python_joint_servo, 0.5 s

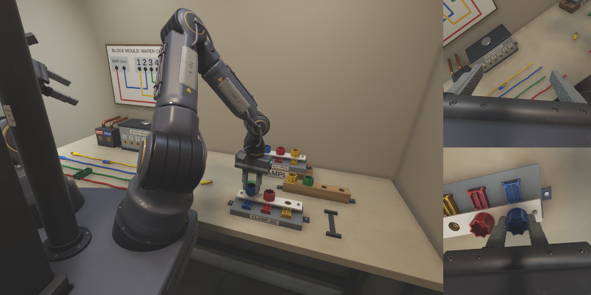R joints -28 52 -74 119 54 41 -59, 354 -349 70, 0 0 -100, 25 97 0, 33. L joints -1 -41 -11 134 14 41 100, 312 239 368, 74 -37 -56, -63 -69 -37, 110. Torso joints 558. Base. Camera -327 -375 491, 91 17 -38, 19 -98 2
right.servo_j([-0.496, 0.899, -1.288, 2.085, 0.935, 0.716, -1.022])
right.gripper.move(0.033)
left.servo_j([-0.018, -0.717, -0.198, 2.344, 0.252, 0.716, 1.744])
left.gripper.move(0.110)
torso.move(0.558)
base.move(0.000, 0.000, 0.000)

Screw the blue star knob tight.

right.servo_j([-0.539, 1.084, -1.437, 2.086, 1.140, 0.885, -0.116])
right.gripper.move(0.001)
left.servo_j([-0.019, -0.716, -0.200, 2.346, 0.253, 0.715, 1.742])
